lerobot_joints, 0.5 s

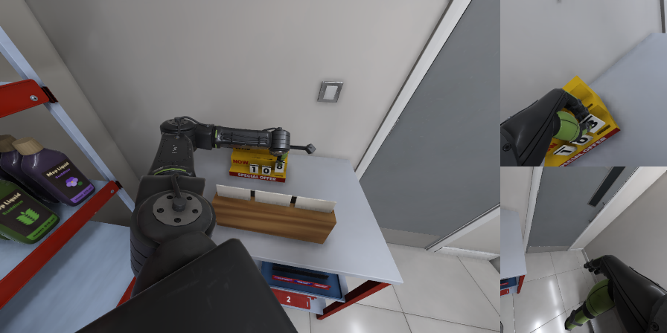R joints 145 51 -94 100 -77 98 -130, 406 -228 500, 0 0 -100, 100 0 0, 96, tips 15 -12 123, 21 106 124, 4 106 125, -13 107 122, -28 104 102. L joints 68 77 -77 109 39 -76 83, 484 469 112, 7 9 -99, -72 -68 -11, 0, tips 16 -39 124, 23 -55 125, 6 -52 125, -10 -43 56, -22 -42 51. Torso joints 453. Base. Head 57 41. Camera 68 71 580, 41 63 -66, 84 -55 0
{"right_j1.pos": 145.4, "right_j2.pos": 50.7, "right_j3.pos": -94.3, "right_j4.pos": 99.8, "right_j5.pos": -76.8, "right_j6.pos": 97.8, "right_j7.pos": -130.4, "right_grip.pos": 100, "right_thumb_x.pos": 14.9, "right_thumb_y.pos": -12.0, "right_thumb_z.pos": 123.1, "right_index_x.pos": 21.1, "right_index_y.pos": 105.6, "right_index_z.pos": 124.2, "right_middle_x.pos": 3.9, "right_middle_y.pos": 106.3, "right_middle_z.pos": 125.3, "right_ring_x.pos": -12.6, "right_ring_y.pos": 106.7, "right_ring_z.pos": 121.6, "right_little_x.pos": -28.2, "right_little_y.pos": 104.3, "right_little_z.pos": 102.2, "left_j1.pos": 67.9, "left_j2.pos": 77.1, "left_j3.pos": -76.9, "left_j4.pos": 108.5, "left_j5.pos": 39.2, "left_j6.pos": -75.6, "left_j7.pos": 82.8, "left_grip.pos": 0, "left_thumb_x.pos": 15.9, "left_thumb_y.pos": -38.6, "left_thumb_z.pos": 124.3, "left_index_x.pos": 23.2, "left_index_y.pos": -54.6, "left_index_z.pos": 124.9, "left_middle_x.pos": 6.4, "left_middle_y.pos": -52.4, "left_middle_z.pos": 125.0, "left_ring_x.pos": -9.8, "left_ring_y.pos": -43.0, "left_ring_z.pos": 56.1, "left_little_x.pos": -21.7, "left_little_y.pos": -41.8, "left_little_z.pos": 50.8, "t1.pos": 452.9, "forward.pos": 0.0, "left.pos": 0.0, "turn_left.pos": 0.0, "pan.pos": 56.8, "tilt.pos": 41.2}

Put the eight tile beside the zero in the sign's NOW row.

{"right_j1.pos": 145.4, "right_j2.pos": 50.7, "right_j3.pos": -94.3, "right_j4.pos": 99.7, "right_j5.pos": -76.8, "right_j6.pos": 97.9, "right_j7.pos": -130.4, "right_grip.pos": 100, "right_thumb_x.pos": 14.9, "right_thumb_y.pos": -12.0, "right_thumb_z.pos": 123.1, "right_index_x.pos": 21.1, "right_index_y.pos": 105.6, "right_index_z.pos": 124.3, "right_middle_x.pos": 3.9, "right_middle_y.pos": 106.3, "right_middle_z.pos": 125.3, "right_ring_x.pos": -12.6, "right_ring_y.pos": 106.7, "right_ring_z.pos": 121.6, "right_little_x.pos": -28.2, "right_little_y.pos": 104.3, "right_little_z.pos": 102.2, "left_j1.pos": 69.6, "left_j2.pos": 77.2, "left_j3.pos": -82.2, "left_j4.pos": 107.4, "left_j5.pos": 38.8, "left_j6.pos": -71.1, "left_j7.pos": 82.9, "left_grip.pos": 1, "left_thumb_x.pos": 16.0, "left_thumb_y.pos": -47.2, "left_thumb_z.pos": 121.6, "left_index_x.pos": 22.7, "left_index_y.pos": -50.4, "left_index_z.pos": 123.3, "left_middle_x.pos": 5.9, "left_middle_y.pos": -47.7, "left_middle_z.pos": 122.9, "left_ring_x.pos": -9.9, "left_ring_y.pos": -42.8, "left_ring_z.pos": 56.0, "left_little_x.pos": -21.1, "left_little_y.pos": -41.0, "left_little_z.pos": 51.5, "t1.pos": 452.7, "forward.pos": 0.0, "left.pos": 0.0, "turn_left.pos": 0.0, "pan.pos": 56.7, "tilt.pos": 41.2}
